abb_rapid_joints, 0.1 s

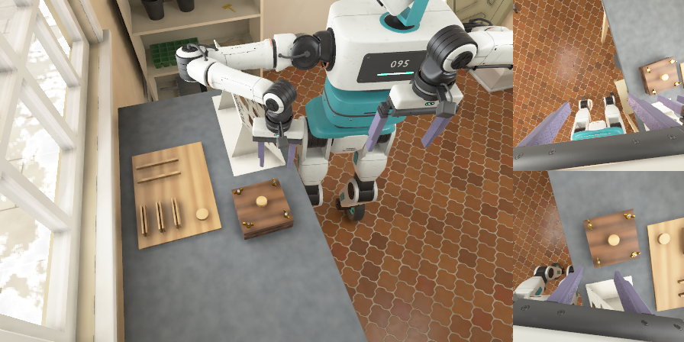R joints 28 89 -16 139 -82 98 59, 279 -337 995, 0 0 -100, -17 -99 0, 70. L joints 122 3 -87 82 -59 98 -97, 368 -56 1165, 0 0 -100, 0 -100 0, 128. Torso joints 383. Base. Camera 832 -431 1769, -56 4 -83, 8 100 -1
T_ROB_R: MoveAbsJ [28.2,88.8,-16.3,138.9,-81.8,98.5,59.5], vmax, fine, tool0;
T_ROB_R: g_MoveTo 70.1;
T_ROB_L: MoveAbsJ [121.8,2.5,-87.1,82.0,-58.8,98.0,-97.4], vmax, fine, tool0;
T_ROB_L: g_MoveTo 128.0;
Set_torso [383.0];
Set_base [0.0,0.0,0.0];

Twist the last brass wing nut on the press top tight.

Stop;
